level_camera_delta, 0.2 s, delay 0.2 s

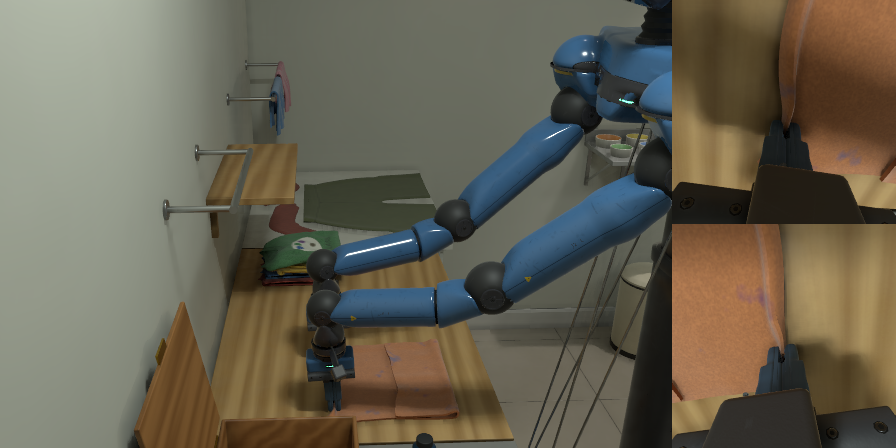R -19 885 1370, 7 100 0, -100 7 -3, 4. L -11 885 1178, 7 100 1, 100 -7 3, 4. Base. Camera 901, 0 38 92, 100 1 0

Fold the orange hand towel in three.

R520483501500500513496 L519483500499500513496
